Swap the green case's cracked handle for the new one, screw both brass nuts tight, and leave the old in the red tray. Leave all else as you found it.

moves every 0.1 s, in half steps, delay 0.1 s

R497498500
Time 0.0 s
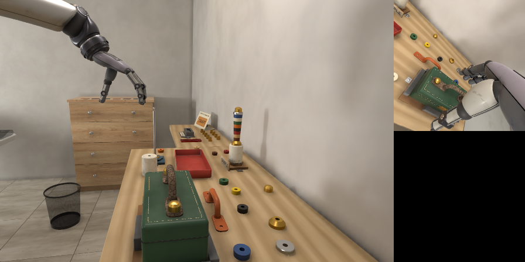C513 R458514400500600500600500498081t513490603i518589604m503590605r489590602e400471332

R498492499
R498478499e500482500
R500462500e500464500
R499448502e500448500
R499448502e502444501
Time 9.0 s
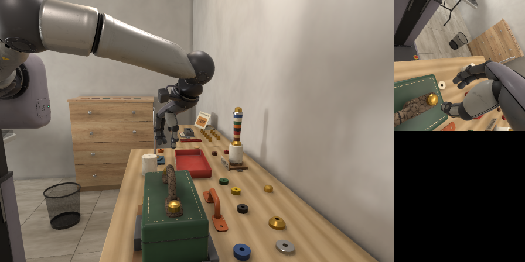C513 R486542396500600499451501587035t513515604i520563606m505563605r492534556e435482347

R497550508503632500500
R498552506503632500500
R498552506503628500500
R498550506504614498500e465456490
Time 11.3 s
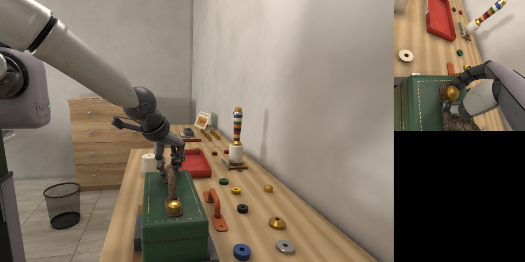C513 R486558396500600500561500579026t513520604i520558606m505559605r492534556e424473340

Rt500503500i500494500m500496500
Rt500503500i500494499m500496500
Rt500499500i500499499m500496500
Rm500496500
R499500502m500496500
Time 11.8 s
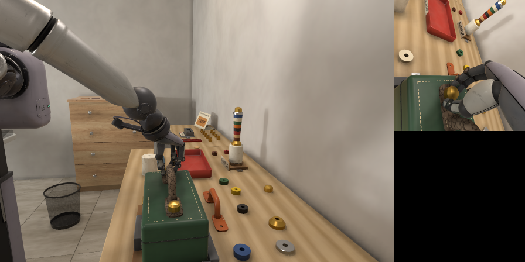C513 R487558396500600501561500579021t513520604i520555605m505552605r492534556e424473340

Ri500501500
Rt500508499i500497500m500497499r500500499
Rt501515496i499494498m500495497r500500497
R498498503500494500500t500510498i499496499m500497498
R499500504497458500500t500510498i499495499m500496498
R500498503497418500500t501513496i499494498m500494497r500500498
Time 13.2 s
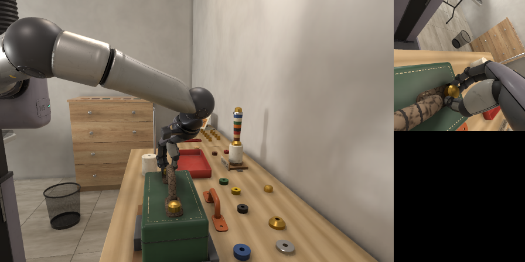C513 R486558396501600500421500561016t513525604i520555605m505553605r492535548e443491356

R500498500497352500500
R500498500497352500500r500501499
R500498500498352499500
R500498500498350499500
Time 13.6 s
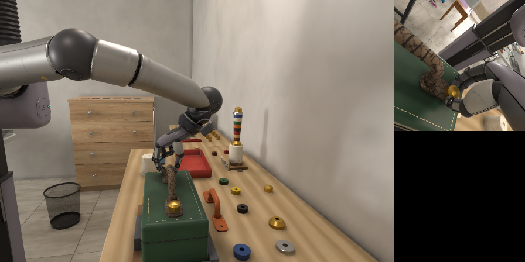C513 R486558397500600501401500483016t513524604i519554605m504553605r492536547e449491369

R503498500498350499500
R503498500498350499500
R503498500498352499500
R502498501498354499500
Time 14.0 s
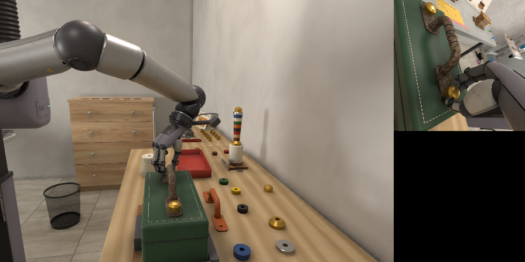C513 R486558396500600501446500416016t512524604i519554605m504553605r492536547e448485371

R502498501498388499500
R500498503498434499500
Rt503518494
Rt503516495i499491497m500491497
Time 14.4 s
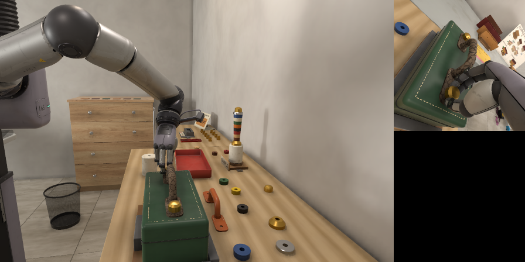C513 R486558396500600500492500400016t512524604i519553605m504552605r492536547e446481368

Rt503517495
Rt503518494m500491496
Rt501511497i499494498m500494497
R500498503500504500500t500502500i500499500m500499500
R500498503500508500500t500499500i500501500m500501500
R500498503500514500500t500498500i500502500m500503500
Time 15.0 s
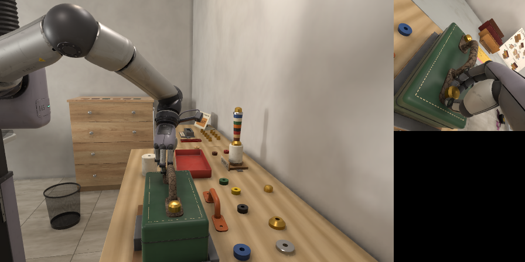C513 R486558396500600500493500400018t511523604i520554605m504553605r492536547e446481368

R499498502501534498500i500502500
R499498502501572498500
R499498502500608500500
R499498502500630500500
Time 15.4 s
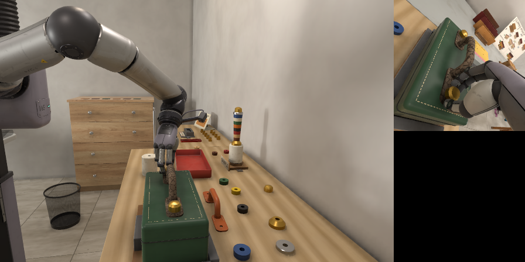C513 R487558396501600500469500405022t511521604i520556605m504556605r492536547e448483370

R499498502500640500500
R498498503500642500500
R498498503502644501500
R499498502502644501500
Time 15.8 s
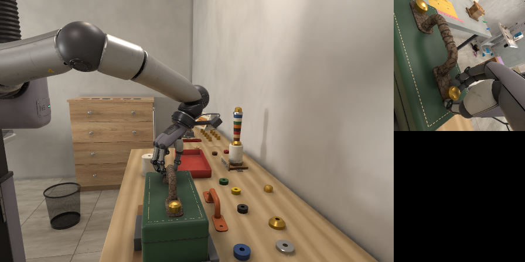C513 R487558396501600500411501454022t511521604i520557605m504556605r492536547e449489371

R499498502502644501500m500499500
R497498500500644503500
R497496500500644503500
R497496500499644502500
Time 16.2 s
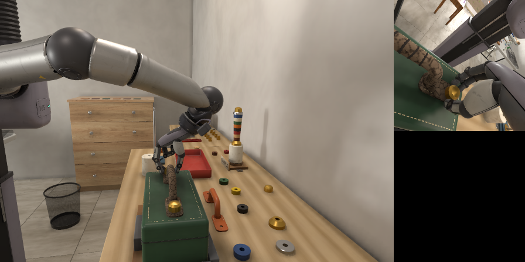C513 R487558396501600500405501533022t511521604i520557605m504556605r492536547e446491360

R497496500500644500500
R499496502502646501500
R497498500502646501500
R498498503503646500500
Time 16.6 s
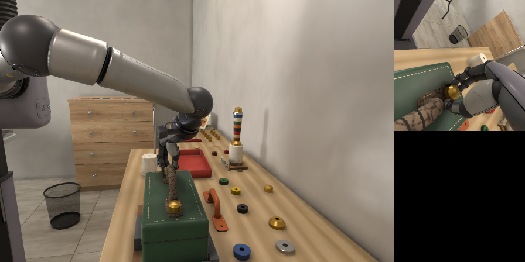C513 R487558396500600499459501591022t511521604i520557605m504556605r492536547e435489345

R498498503501642498500
R497498505501636498500
R497496505504624498500
R497494505504588498500i499498499
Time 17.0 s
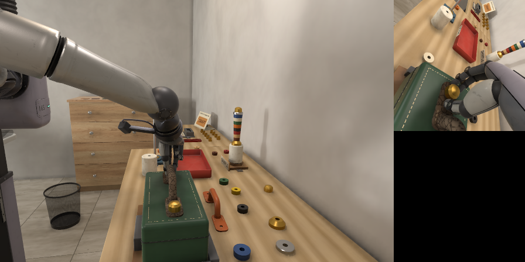C513 R487558396500600498536502593023t511521604i520557606m504556605r492536547e425481337

hold
R498496503503520500500t501500500i500501500m500502500r500499502
hold
hold
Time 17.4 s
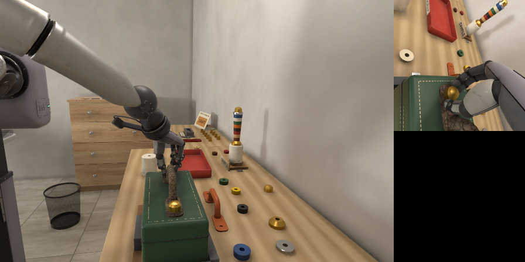C513 R487558396500600500561500579023t512521604i519556605m504556605r492535548e423475339

Rr500500501
Rm501500500r500499503
Rr500499504
Rt500504500i500497500m501496500r500499506
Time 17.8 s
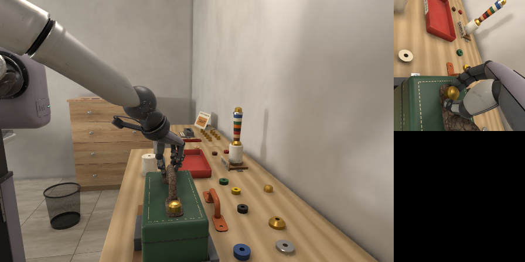C513 R486558396500600500562500579023t512521604i520557605m505557605r492534551e423475339

Ri500496500m500495500
Rt500499500i500496500m500495500
Rm500500499
Rt501508498i500497499m500496498r500500499
Rt502517496i499494498m500492497r500500497
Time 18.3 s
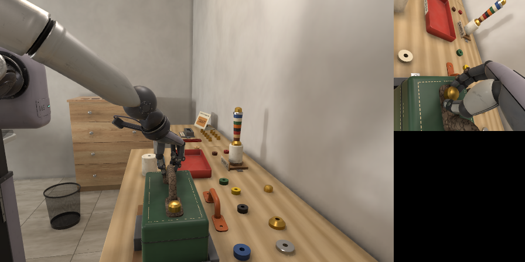C513 R487558396500600500562500579020t512522604i520554605m505554605r492534555e423475339

R499500502500492500500t502522493i499491497m499489496
R499500502500460500500r500500498
R499498502500420500500t502521493i499490497r500500498
R500498500500388500500r500500498
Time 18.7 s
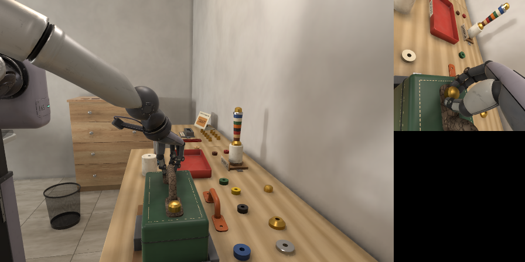C513 R486558396500600499547501588016t513524604i520553605m504552605r492534552e424482336

R500498500500366500500r500500498
R499498502503356500500
R499498502503352500500t500519493r500500498
R498498503503350500500
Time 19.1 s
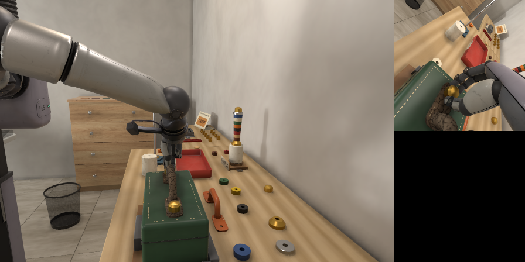C513 R487558396500600499473501596016t513525604i521554605m504553605r492534550e434489343

R498498503502350501500
R498498503500350500500i498489496m501489495r500501498
R498498503500352500500
R499498502500352500500
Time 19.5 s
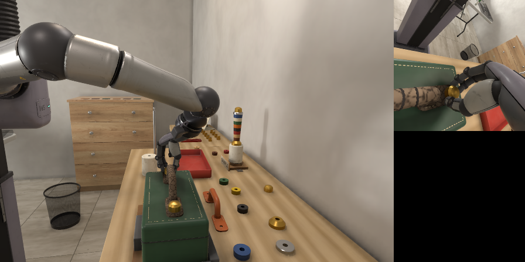C513 R487558396501600500411501545016t512525604i521553605m505553605r492535548e445491359

R499498502499352502500
R499498502497352500500r500501499
R499498502497352500500
R500498500500352500500
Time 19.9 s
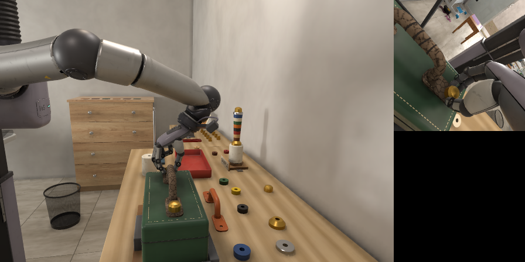C513 R486558396500600500407500464016t512525604i521553605m505553605r492535547e449490370

R500498500500352500500
R500498500500352500500
R500498500498354499500
R499498502498386499500
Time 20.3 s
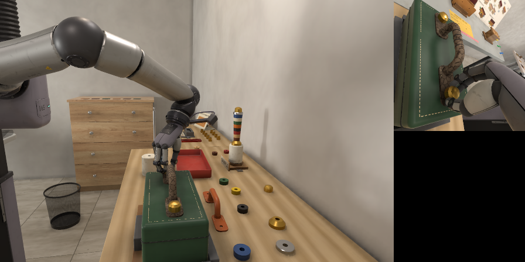C513 R486558396500600500463500407016t511524604i521552605m505553605r492536547e448484370

R499498502500430500500t504520493i497491497r500501500
hold
hold
hold
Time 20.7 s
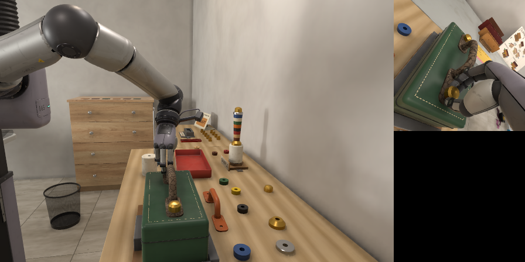C513 R486558396500600500493500400016t512524604i520553605m505553605r492537546e446481367

hold
R500498503500504500500t502514496i499493498m500493497
R500498503500506500500t500503499i500498499m500498499
R499498502500512500500t500499500i500501500m500501500
R499498502500522500500t501498500i500503500m500502500
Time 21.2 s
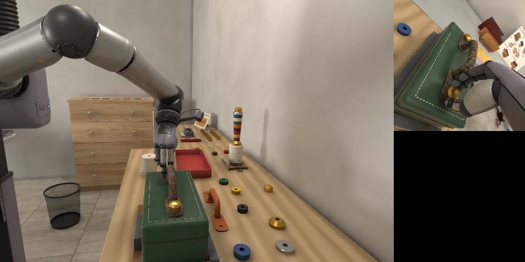C513 R487557396500600500490500400019t511523604i520554605m505554605r492537546e446481368

R499498502500558500500t501498500m500502500
R499500502500596500500
R499500502500626500500m500501500
R498498503499638502500
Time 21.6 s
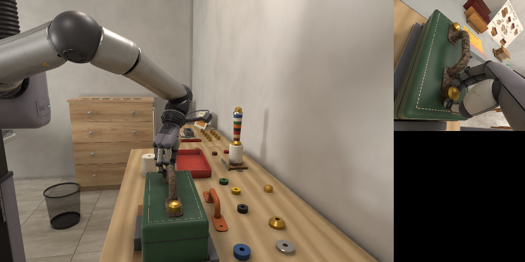C513 R487558396500600501449501414023t512521604i520556605m505556605r492537546e448485370

R498498503499642502500
R498498503499644502500
R499498502500644500500
R497498500500644500500
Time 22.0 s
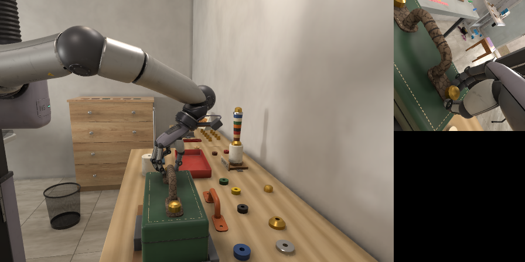C513 R487558397500600500403500477023t512521604i520556605m505557605r492537546e449490370

R497498500500644500500
R497496500499644502500
R499496502500644503500m500501500r500499502
R499496502502646501500
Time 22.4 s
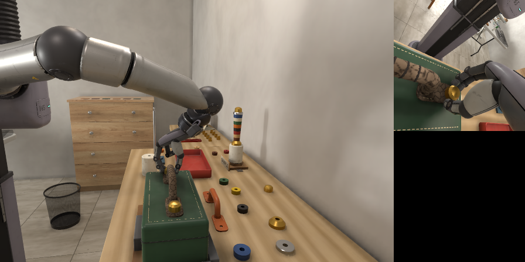C513 R487558396501600499416501554023t512521604i520557605m505557605r492536547e444491358

R497498500502646501500
R497496500502646501500
R496496502503644500500
R498496503503642500500
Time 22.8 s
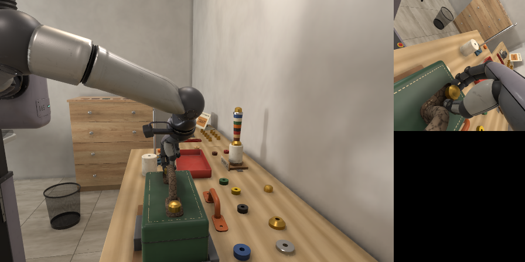C513 R487558396500600499482501598024t512521604i520557605m505558605r492536548e433488342

R497498505503636500500i499499500
R498498506503626500500
R498496506504600498500
R499494504504562498500
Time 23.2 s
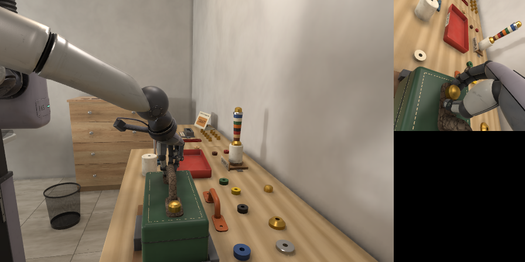C513 R487558396500600499551501586024t512521604i519556605m506558605r492536548e424480337

R498496503503530500500r500500501e494474505
R499498502i501501500r500499504
hold
Rr500499504
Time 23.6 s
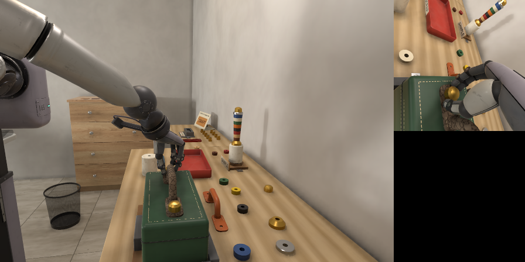C513 R486557396500600500561500579024t512521604i520557605m506558605r492535552e423477337

Rr500499503
Rt501503500i500496500m500495500r500499503
Rt501504500
Rt500504500i500495500m500494500
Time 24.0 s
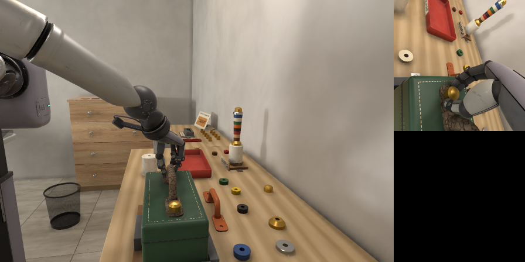C513 R487557396500600500561500579020t512522604i520555605m506555606r492533555e423477337

Rt500499500i500495500m500500499
Rt501507498i499497499m500496498
Rt502516496i498494498m499492497r500500498
R499500502500494500500
R499498502500464500500i499494498r500500497
R499498502500428500500i499493498
